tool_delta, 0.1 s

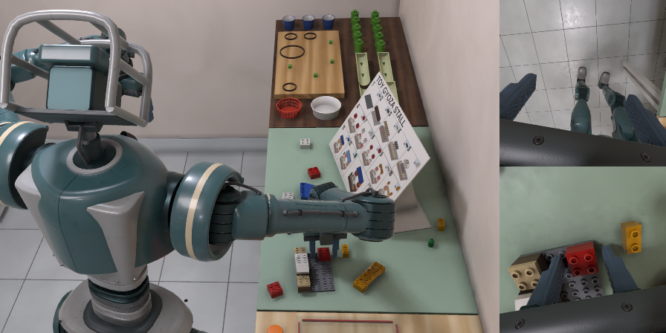R 124 1233 1060, 0 100 -1, 100 0 3, 47. L -373 904 1286, 0 100 0, 93 0 -38, 110. Base. Camera 1257, -4 65 76, 100 6 0

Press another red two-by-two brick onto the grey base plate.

R499499475500500499500 L500500500
